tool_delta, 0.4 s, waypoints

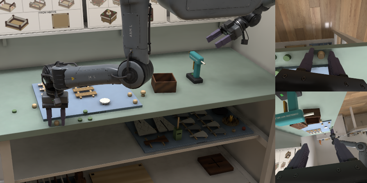R 368 621 1786, -82 49 -30, 35 0 -94, 70. L -285 836 1397, 0 100 0, -100 0 -9, 40. Base. Camera 1630, 2 44 90, 100 -4 0

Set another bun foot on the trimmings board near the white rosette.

R500501500 L500500500501500500460 B500500500
